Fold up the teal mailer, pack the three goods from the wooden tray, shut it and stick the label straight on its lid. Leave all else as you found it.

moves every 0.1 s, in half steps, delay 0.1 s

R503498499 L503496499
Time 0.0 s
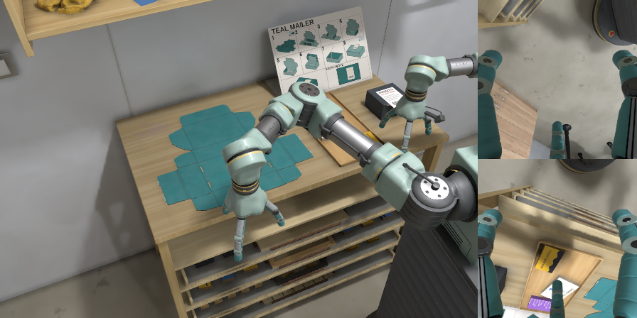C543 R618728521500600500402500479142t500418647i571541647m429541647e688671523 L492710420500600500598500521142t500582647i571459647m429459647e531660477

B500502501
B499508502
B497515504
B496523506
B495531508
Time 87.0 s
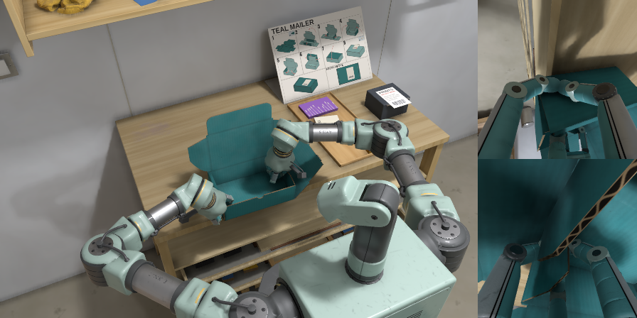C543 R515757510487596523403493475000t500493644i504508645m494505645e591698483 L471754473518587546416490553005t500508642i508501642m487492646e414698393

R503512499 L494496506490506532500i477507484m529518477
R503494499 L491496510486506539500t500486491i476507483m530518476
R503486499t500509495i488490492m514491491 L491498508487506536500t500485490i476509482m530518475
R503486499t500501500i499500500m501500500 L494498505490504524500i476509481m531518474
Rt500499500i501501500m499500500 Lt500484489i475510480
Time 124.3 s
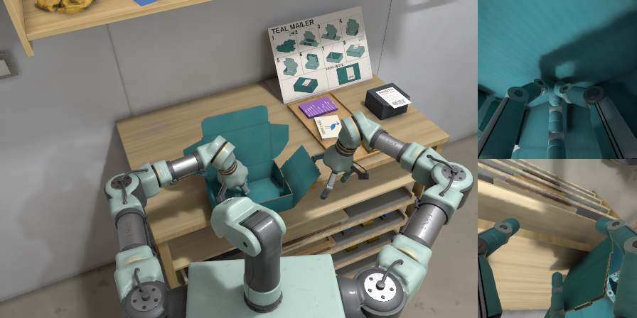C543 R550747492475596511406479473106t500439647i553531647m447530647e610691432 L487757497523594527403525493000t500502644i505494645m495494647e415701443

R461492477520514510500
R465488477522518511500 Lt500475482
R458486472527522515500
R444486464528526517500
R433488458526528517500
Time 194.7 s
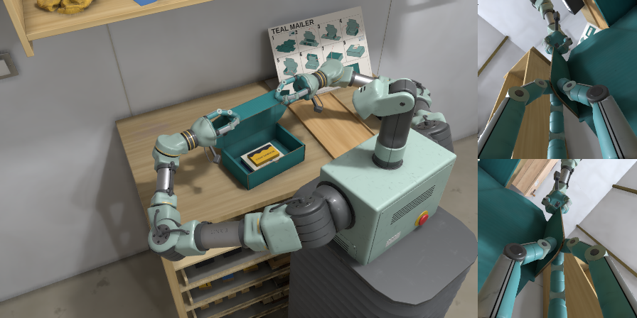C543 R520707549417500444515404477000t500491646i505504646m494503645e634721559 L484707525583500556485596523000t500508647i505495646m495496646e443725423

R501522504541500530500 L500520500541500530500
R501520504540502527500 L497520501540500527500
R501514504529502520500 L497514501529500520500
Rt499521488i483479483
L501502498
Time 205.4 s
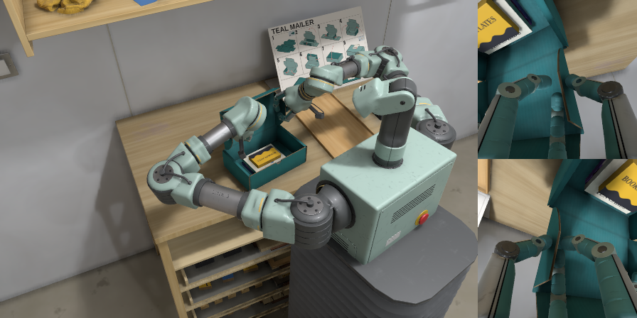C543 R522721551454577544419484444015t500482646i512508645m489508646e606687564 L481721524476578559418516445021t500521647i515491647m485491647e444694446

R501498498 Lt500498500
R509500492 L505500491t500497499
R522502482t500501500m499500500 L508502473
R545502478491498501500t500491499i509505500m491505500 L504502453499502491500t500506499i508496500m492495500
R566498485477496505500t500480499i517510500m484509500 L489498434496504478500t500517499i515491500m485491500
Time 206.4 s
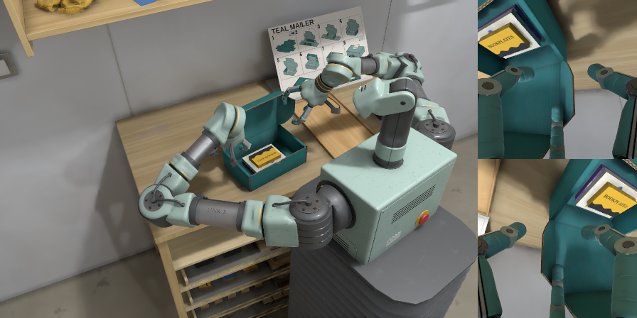C543 R535719551448583520423465447078t500448645i539523646m461523647e626697564 L477719512500583556422535448078t500552645i539478647m461478647e439702429

R508460549452490514500t500503501 L453460510493510450500
R506460548452490514500m498500500 L452460512495510450500m498499500
R506460548452492514500m498500500 L454460513495508450500t500499500m498500499
R506460548450492512500 L454460513495508450500
R503460549450492512500 L453460515493510450500
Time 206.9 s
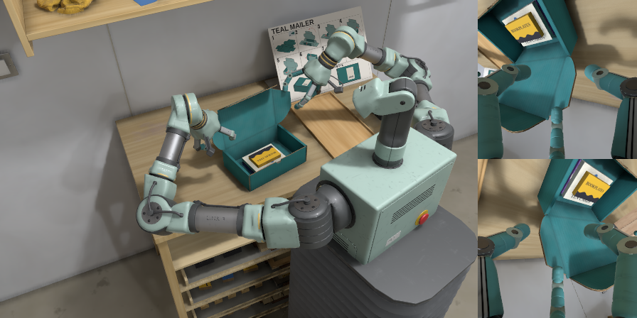C543 R536713559442581492429445456078t500452647i540523646m460524647e631700563 L469713514530581551433556451077t500548647i540477647m460476647e439704427

R502462547450490514500 L455462515493510450500
R501466544452490514500m501500500 L459464517493510450500
R496468539452490514500 L467468519493508450500m500500501
R490474532452490512500 L474474523495508450500
R481480526452490512500 L483480528495508450500
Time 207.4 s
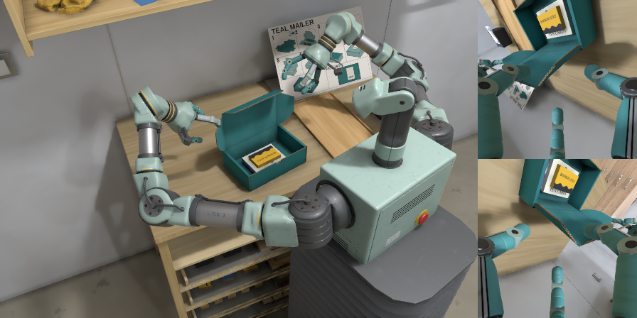C543 R535705569437566459438425476078t500452647i540523646m459524647e625701564 L460705518562566543455575451078t500547647i540477647m458477646e440701434

R471488518452490512500 L492490533492510451500m501500500
R463496511452492512500 L503496539492510451500
R458502508450492512500 L510500541492510451500
R463502503459492510500 L514500536494506458500
hold
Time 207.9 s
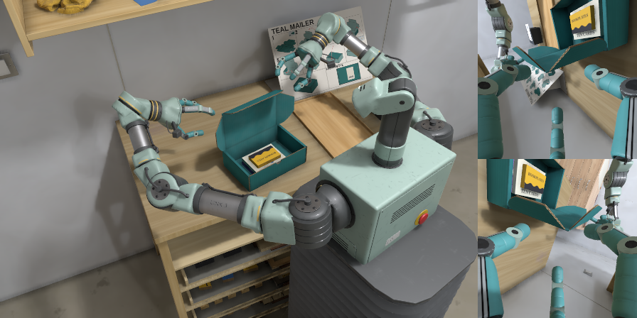C543 R529703572436543436445417500078t500452647i540523646m459524647e613704564 L460703525583543536479583449078t500547647i540477647m459476647e445701447

R489498496488498505500 L508498509500502487500
hold
hold
hold
hold
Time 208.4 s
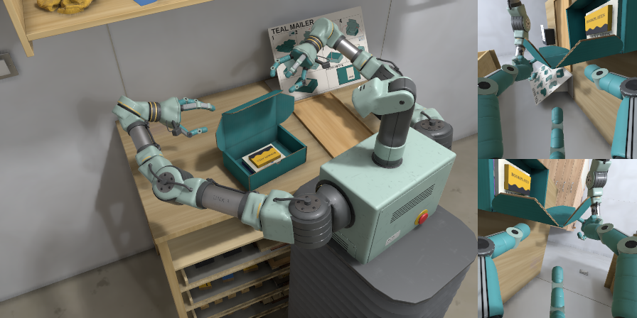C543 R526703572436536432447415506078t500452647i540523646m460524647e611705564 L461703527587536534486585449078t500547647i540477647m459476647e446701450

R489510469502500501500 L534510498502502501500
R477516440504500499500 L561518498501502503500
R478518430507500492500 L569518494495500509500
R485510441509502484500 L557510491489498515500
R492506453509502478500 L545504489483498520500
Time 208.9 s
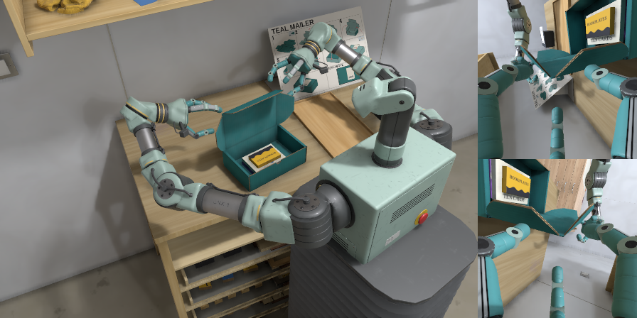C543 R523706564437539433445417504078t500452647i540523646m460524647e612709563 L468706528586538533483584448078t500547647i540477647m459476647e446707447

R494504460510502474500 L539504489479496519500
R493506454508504475500 L544506487479496514500
R493508448505504478500 L551510485482496511500
R494512439505502485500t500501500 L560512483488498511500
R493514437509498490500 L564514484496502513500
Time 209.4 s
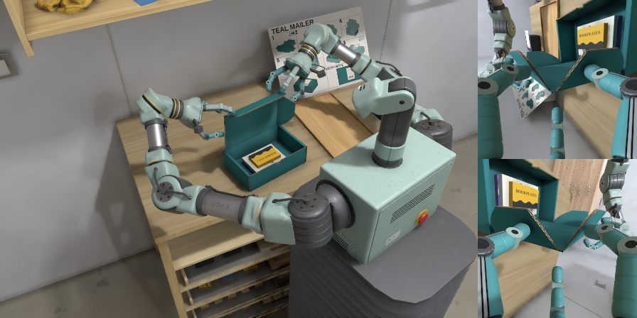C543 R522708557442551436433426501078t500452647i540523646m460524647e612707563 L476707526581551530476575438078t500547647i540477647m459476647e445707446

R491514434520494498500 L566514485504506520500
R491516434529492501500 L564516484511508526500
R493518441535490496500 L555518484511510533500
R497518449537488490500t500502500 L547520483506512535500
R499520456536488486500 L541520483503512539500t500498500i501500500
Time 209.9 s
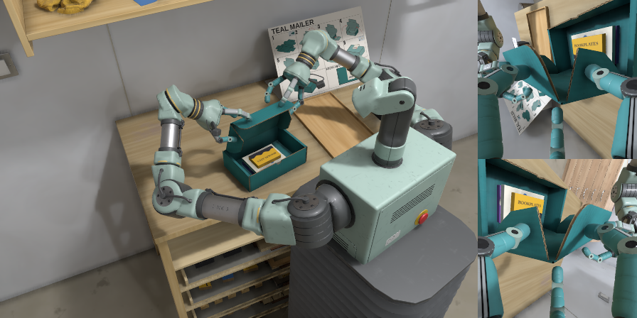C543 R521712544447564444430430486078t500452647i540523646m460524647e612707563 L488712523572564528461570440079t500548647i540476647m459476647e445709445

R502522459536488486500 L537522482500514540500
R511528459536488492500 L536530473507514538500
R521536459537486501500 L532536464515514534500
R531544461539488510500t500503500 L526544456524512531500t500497500
R535548463539488514500 L521550454528510532500
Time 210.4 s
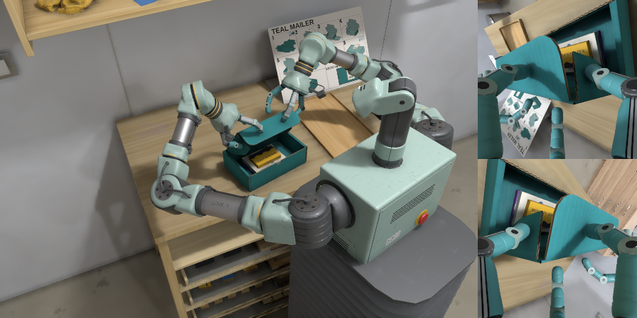C543 R523718537456579458428440464079t500452647i541524646m460524647e612703564 L494718518556579525439560448079t500548647i541476647m459476647e444706443

R533552468539488508500 L518554457523512534500i499501500
R527554473538486499500 L515554465514514536500
R518540483528490496500i500498500 L512540476506512527500
R509522490 Li499502499
R504508495507496498500i499498500 Li498503499
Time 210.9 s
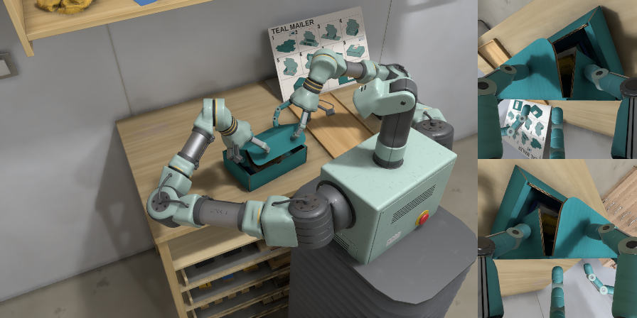C543 R528728532456586474434450444078t500453647i541524647m460524647e616704564 L497728511540586531423550460079t500547647i542475647m459476647e442708438

hold
Ri499498500
R501498498500500500500t500501500 Li499502500
R503500499500502500500t500497500i502500500m496502500 L499500497500498500500t500503501i502500501m496498500
R508504502503510497500t500495500i504500500m495502500 L492504493499492504500t500505501i504499501
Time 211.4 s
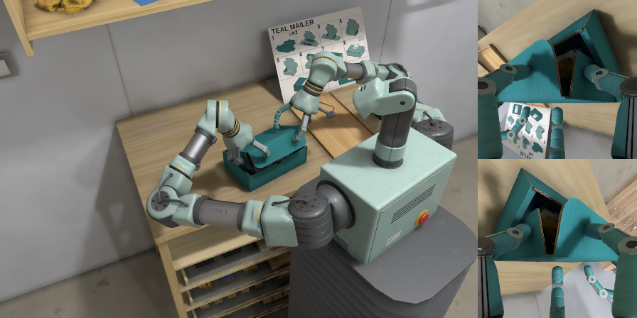C543 R528729532457587476434451443079t500453647i542524647m459524647e616704564 L497729511539587531422549460079t500547647i542476646m459476647e442708438

R517510507504518495500t500494500i504501500m496502500 L483510486496484507500t500505500i504499501m496498500
R524514512507524492500i504501500 L476514482495478509500t500504499i503499500
R526516512504528493500t500496500i504502500m497502500 L473516479496474507500t500504499i505498500m496498500
R522518509498526506500t500496500i505502500m496502500 L478518483503476497500t500504500i505498500m496497500
R518520508490522518500i504502500 L484520484514478483500m497498500
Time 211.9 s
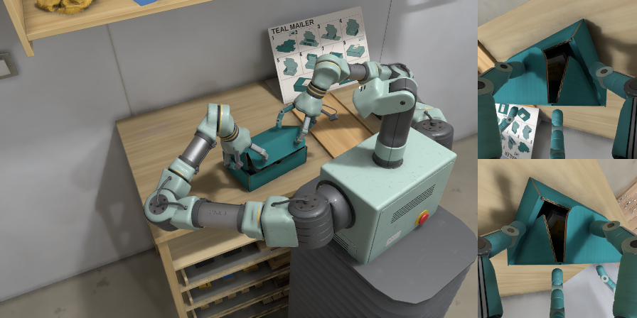C543 R532732534457589484425454453093t500446647i549528646m454527647e619705564 L492731508532589534427546449094t500554647i549472647m453473647e441709433

R515522505485518529500 L489522488521480473500
R512520502483518533500m499501500 L495520490524482472500
R496514492488514526500 L510514501519486479500i499501500
R478508483495512515500i499499501 L525508514512488489500
R472504483501516503500i498499501 L525506520504484501500i498501500
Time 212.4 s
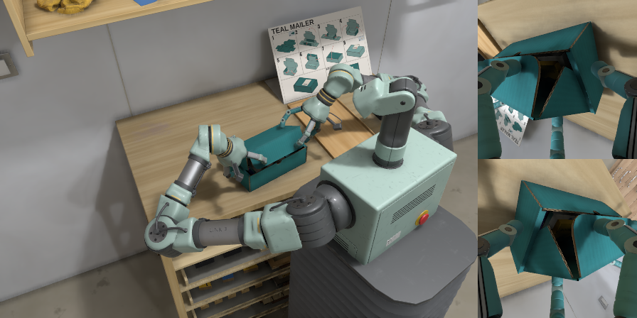C543 R532735534440578483429438466098t500444647i552529646m452528647e630716561 L493735507540578549441562448098t500556647i552472647m452472647e442721423

R476504490507520492500 L517506518494480511500i497501500
R484504497511526487500t500501500i498500500m502499500 L508504513491474516500
R487506500514528483500t500507500i493497500m508495500 L507504511490472520500t500499500i497500500m501501500
R487506500514528481500t500508500 L505506512488472519500t500494500i492502500m507505500
R487508500515526479500m506495500 L505506512487474521500t500493500m508506500
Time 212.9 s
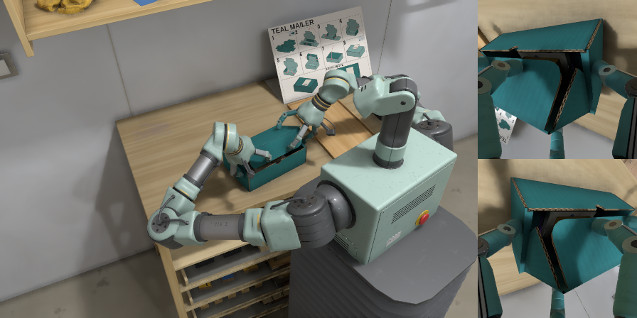C543 R529736533445583497420446474094t500443646i549526647m455528647e620712562 L494736511524583550445554436095t500556647i549473646m453472647e442718431

R487510496518518476500i496500500m503494500 L507510511485482527500t500492500i493502501
R486514491524510472500m501493500 L512512508483490534500t500493500i496500500
R488514490525504472500i499502500m499494500 L515514507483496534500t500494500m502505500
R490512491522500476500t500505500i501503500m497497500 L513512504487500529500t500496500i500496500m499504500
R494508492510492482500t500504500i503504500m497500501 L512508502489508515500t500497500i501495500m498501501
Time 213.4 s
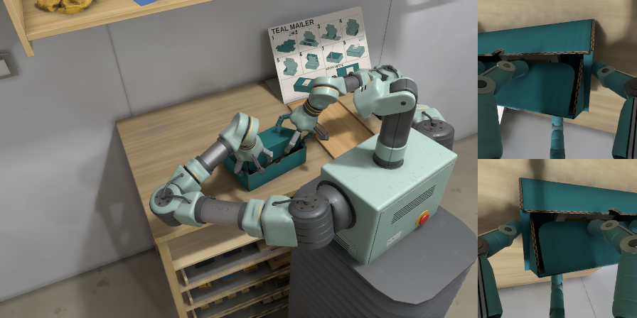C543 R527738533459590513411463474090t500444646i547524647m457523646e609704564 L495738512504590543441537428088t500555647i546477647m457476646e444710441

R498504493499486489500t500503500i503503500m497503501 L509504499489516503500t500498500i502495500m498498501
R500502492489480494500i502502500m498504501 L507502498490520493500m498497501
R502500492487478496500t500502500 L508500496489524488500m500497500
R503500490487476496500i502501500 L508502494490524491500t500499500i500498500m501497500
R504502489492474493500i502501500 L511502493489526494500i500499500m503498500
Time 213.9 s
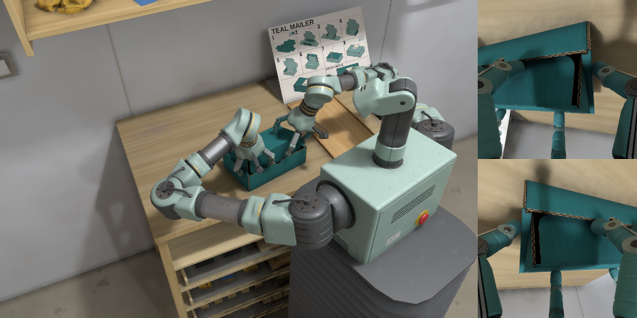C543 R527739532464593508412469465098t500443646i550527647m450526647e605702563 L496739511507593537433532433096t500556647i550473647m451475646e444707444

R504502489494472492500t500504501i498500500m506500500 L511502493490526499500
R504504489497474491500t500507501i492497500m511498500 L511504493489526501500t500499500
R502506488501478484500 L513506493485522508500m504499500
R497510489507486479500t500507500 L511510497483516514500i499500500
R495512490508490475500t500507500i497499500m508496500 L511510499480510517500t500497500i498500500m504501500
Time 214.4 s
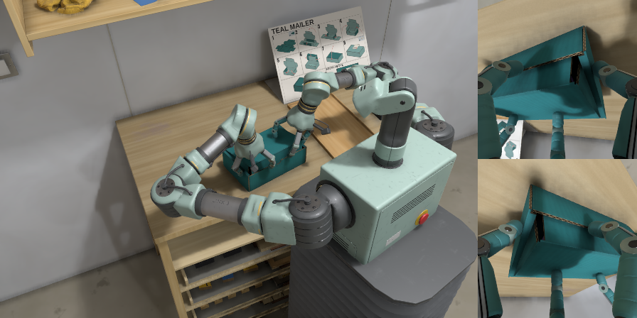C543 R528740531469595501416474452091t500444647i545525647m453526647e605701564 L498740510511595529423526442097t500557647i549472647m451473646e444706445

R495512490507494477500i498499500 L506510500481504515500
R496510492503496478500t500505500i501501500m504499500 L506508500482502511500
R495510494500498479500t500504500i503501500m501501500 L504506501481502509500t500497500m501500500
Rt500503500i503502500m499502500 L504506499
Rt500503500i503502500 Li501500500
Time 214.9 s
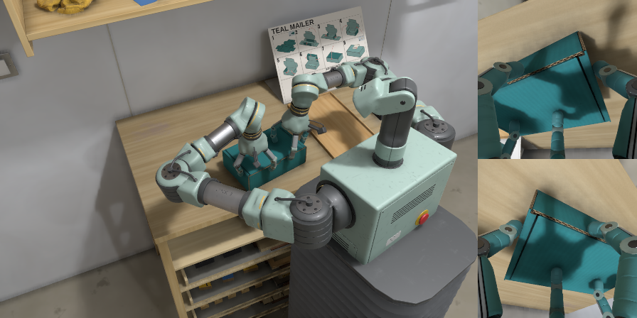C543 R527742530484599504415488448090t500443647i545526647m456524646e597696562 L498742511503599517419512442095t500557646i548472647m453474646e447700453

R499502496497500495500t500502500i503502500m498502500
Ri503502500m498503500 Lt500498500
hold
Rt500502500m498503501
Ri501501500
hold
R501500496m498503500 L503498497m501499501
R503492497t500501500i501501500m497504500 L502490494t500499500i501499500m499499501
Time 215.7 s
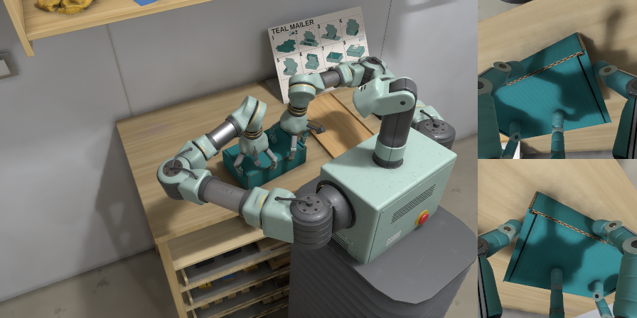C543 R527742530486599503415490449095t500442647i549529647m455524646e595695562 L498742511502599515419510442095t500557646i548472647m453474646e448699454

R508476496t500499500i502501500m495505500 L500474492t500501500i503498500m497497501
R514442502t500498500m494504500 L493442487t500502500m496497500
R522412511t500502500i497498500m505497500 L482412484t500499500i496502500m504502500
R538398533i490494500m511494500 L454398479t500498500i490506500m510506500
R548402553t500502500 L434402477t500498500i490506500
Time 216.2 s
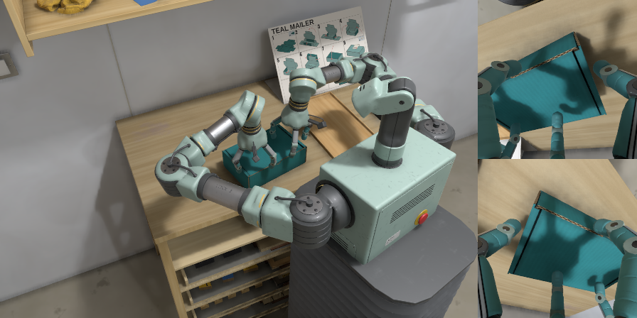C543 R529733531487599503415490449097t500442647i549529647m453527646e598687562 L496733509503599514419510442097t500558646i549472647m452472647e447691452

R542430547i490494500m510494500 L441428481i490506500m510506500
R526460529i490494500m510494500 L464460489t500501500i490506500m510506500
Rt500499500i490494500m510494500 Li490506500m511506500
Ri489494500m510494500 Li489506500m511506500
Ri489494500m510494500 Li489506500m511506500
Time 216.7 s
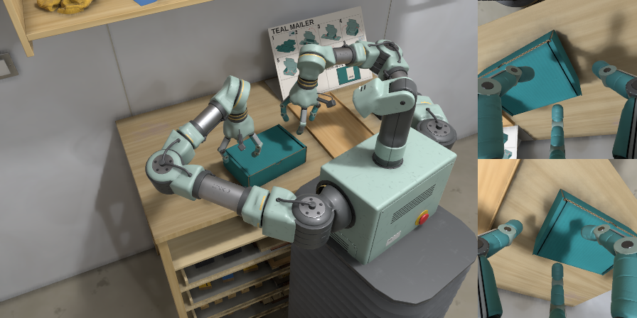C543 R535723538487599502415490449072t500443647i534520647m469518647e605681563 L488723506503599514419510442073t500557646i533481647m468482647e444685446

Ri489494500m510494500 Lt500495500i497502499m503502499
Ri489494500m509495500 Lt500482499i486508494m514508494
Rt500510500i493496497m506496497 L503496499t500493500i496502500m503502500
Rt500503500i498499499m501499500 Lt500490500i498501501
Rt500510500i498499500m501499500 Lt500488501
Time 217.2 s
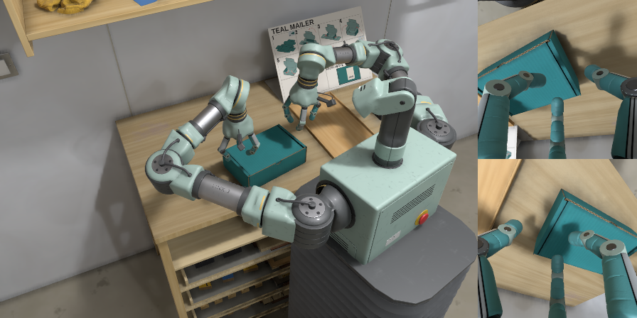C543 R535722538487599503415490449049t500447647i519511646m481511645e605681563 L488723506503599514419510442046t500546646i521488645m480489645e445685446

Rt500512500 Lt500488500
Ri498499501 Lt500488500
Rt500512500 Lt500495499i494503499m506503498
Rt500512500 Lt500484495i480512491m520511490
Rt500512500 Lt500495500i501500500m499499500
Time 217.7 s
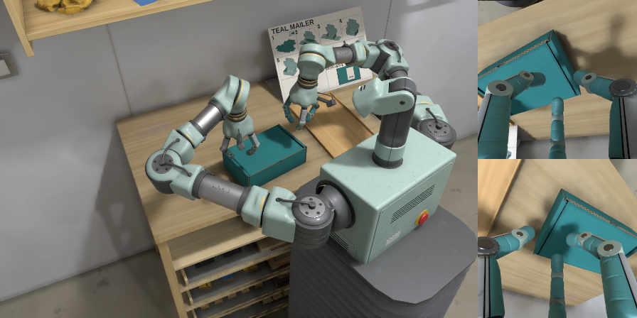C543 R535723538487599503415490449038t500462647i518511647m482511646e605681563 L488722506503599514419510442035t500531646i520488646m480489646e445685446

Rt500512500 Li506497502
Rt500505498i494496497m506497498 Lt500503503
Rt500515494i480488489m520489490
Rt500505500i501500500m499500501
Rt500507498i494496497m506496497 B495499499
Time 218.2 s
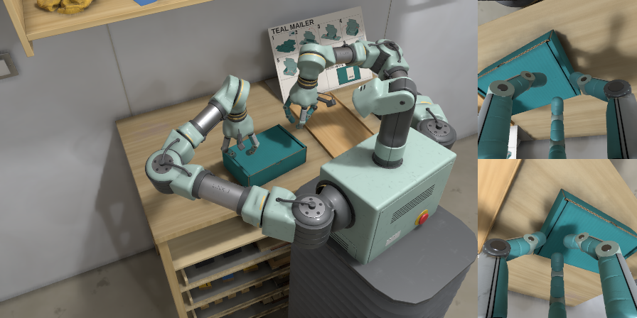C543 R535723538487599503415490449010t500480644i508504642m492505642e605681563 L488722506503599514419510442036t500527647i522488646m478487646e445685446

Rt500496503i511507505m489506505 B482497497
Rt500498502 B466495495
B454493493
L512490487 B447492492
B446492492
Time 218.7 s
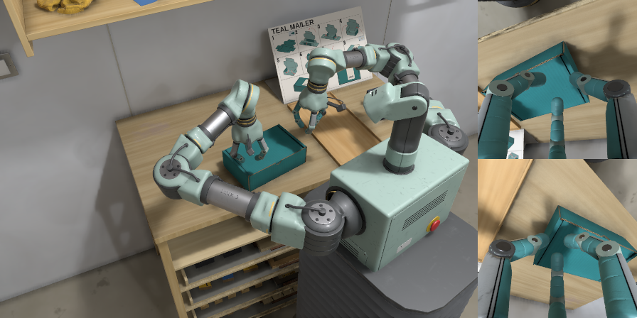C543 R545723530487599503414490450024t500479646i517510646m483510646e616681554 L497723499503599513418510443036t500526647i522487646m478487646e454685438

B451493493
B461494494
B475496496
hold
hold
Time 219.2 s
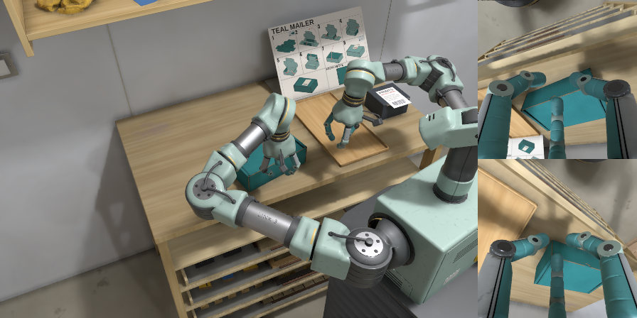C543 R565722512487599503413490452026t500479647i518511646m482510647e635682535 L517722482503599514417510445036t500526647i522487647m478487646e471685424

R496500505503498499500 L492502506500502500500 B500500500
R512496516511488499500 L486498512499516502500
R530490524521478498500 L480492517500532506500
R539490537528468496500 L468490528499542510500
R537494549533464496500 L458496541499548510500
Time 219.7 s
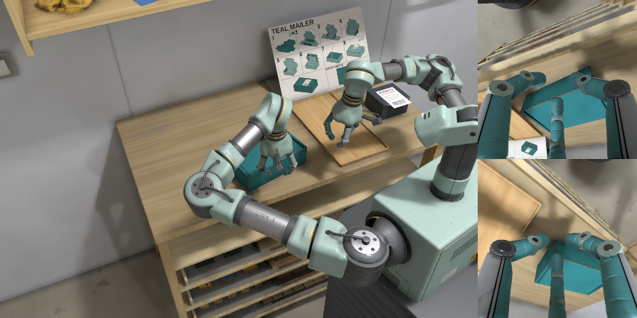C543 R566722516487599509416494445026t500479647i518511646m482510647e639679535 L513722485503599513412509454036t500526647i522487647m478487646e471683425

R535498555533462496500 L452500548499550510500
R536498553533462496500 L451500550499550510500
R537496549532462498500 L454498546499552510500
R538494546532462498500 L455496543499552510500
R538496546532460499500 L455496543501552511500
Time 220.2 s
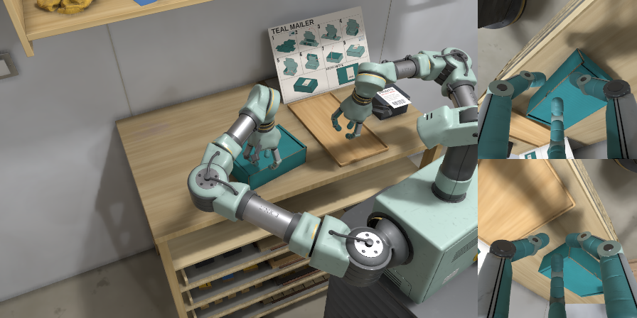C543 R573722527485595527433510426026t500479647i518511646m482510647e649675534 L504723495501599511401502486036t500526647i522487647m478487646e473678427

R538496546532460499500 L453498544501550511500
R536498545532460499500 L453498544501550511500
R537498543532460499500 L453498544499550510500
R537498541532460499500 L455498544499552510500
R540500540531460501500 L455498544498552512500
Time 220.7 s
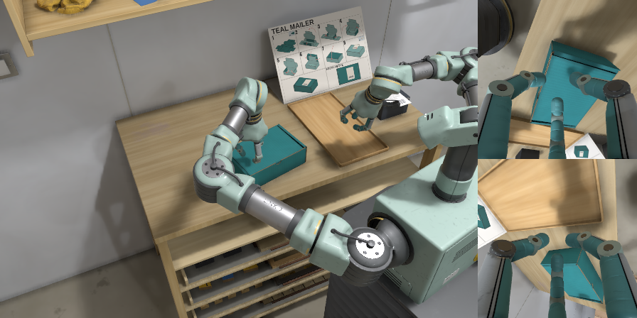C543 R580722537476588541456528415026t500479647i518511646m482510647e663676532 L494723504498599511402496521036t500526647i522487647m478487646e476675431

R541500538531460501500 L453498544498552512500
R543500537530460503500 L453498544499552510500
R543500537530460503500 L453498542499552510500
R543502537530460503500 L453498542501552511500
R544502535532460504500 L453496542501550511500
